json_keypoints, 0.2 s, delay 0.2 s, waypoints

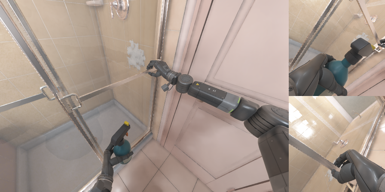R 711 -133 242, 73 45 -51, 43 27 86, 15, tips 19 36 123, 20 66 126, 5 67 126, -12 66 121, -28 63 109. L 405 44 -19, 62 -76 -19, -78 -62 -4, 76, tips 14 7 124, 21 -84 125, 4 -85 126, -12 -88 122, -28 -87 109. Base. Head -9 29. Camera 170 -13 487, 77 -13 -62, -15 -99 3
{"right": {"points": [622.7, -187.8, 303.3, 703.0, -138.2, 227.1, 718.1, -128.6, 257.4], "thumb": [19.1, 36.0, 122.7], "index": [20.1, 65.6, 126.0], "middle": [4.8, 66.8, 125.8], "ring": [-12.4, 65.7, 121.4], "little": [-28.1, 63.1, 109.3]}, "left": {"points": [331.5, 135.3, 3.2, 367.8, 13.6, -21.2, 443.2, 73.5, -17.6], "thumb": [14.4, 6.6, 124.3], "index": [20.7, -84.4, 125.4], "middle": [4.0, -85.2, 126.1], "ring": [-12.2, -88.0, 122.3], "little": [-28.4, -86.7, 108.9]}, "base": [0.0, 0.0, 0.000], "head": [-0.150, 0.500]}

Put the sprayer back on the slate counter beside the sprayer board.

{"right": {"points": [628.0, -189.9, 301.2, 708.9, -141.5, 224.7, 724.8, -131.9, 256.6], "thumb": [15.1, 36.0, 121.7], "index": [19.1, 67.6, 124.9], "middle": [4.8, 69.8, 124.8], "ring": [-12.4, 68.7, 121.4], "little": [-28.1, 66.2, 109.3]}, "left": {"points": [330.6, 135.1, 3.7, 373.5, 18.4, -20.8, 436.8, 69.5, -17.7], "thumb": [12.8, -31.5, 126.4], "index": [20.2, -60.6, 121.3], "middle": [5.8, -71.4, 123.2], "ring": [-11.7, -83.2, 121.9], "little": [-26.0, -79.8, 109.9]}, "base": [-0.2, 0.1, 0.001], "head": [-0.151, 0.500]}
